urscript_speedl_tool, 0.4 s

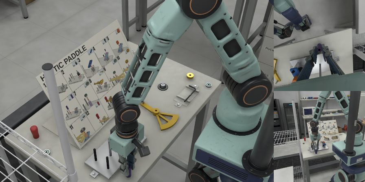R -30 960 653, 0 100 0, -59 0 -81, 19. Base. Camera 1008, 0 69 72, 100 0 0

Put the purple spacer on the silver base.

speedl(in_tool([-0.048, -0.012, -0.128, 0.00, 0.00, 0.00]), a=5)
rq_move(255)
set_base([0.000, 0.000, 0.000])
